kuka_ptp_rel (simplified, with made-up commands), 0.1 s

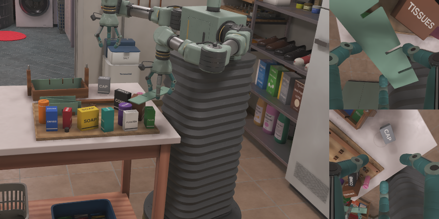R joints 92 57 -69 118 -132 140 9, 409 -290 1138, 0 0 -100, -100 -1 0, 61, tips 0 -38 146, 34 19 147, -34 19 147. L joints 88 36 -86 128 -127 112 -15, 381 120 1026, 0 -2 -100, 34 -94 2, 77, tips 0 43 147, 41 -25 147, -41 -25 147. Torso joints 433. Base. Camera 1405 1550 1648, -55 -75 -37, -82 57 8

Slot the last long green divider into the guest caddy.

L: PTP_REL {A1 -1.17, A2 1.18, A3 2.02, A4 0.90, A5 0.11, A6 -2.19, A7 0.64}
L: GRIP(61.8)
